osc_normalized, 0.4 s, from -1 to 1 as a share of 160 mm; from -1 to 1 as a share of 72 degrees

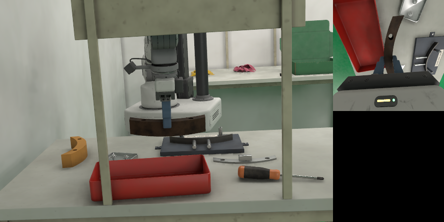R 668 224 993, -9 -4 -99, -96 -27 10, 23. Camera 1737 568 1255, -93 -30 -21, -29 95 -6

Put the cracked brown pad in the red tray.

[0.483, -0.047, -0.087, 0.021, -0.047, 0.033, 0.61]
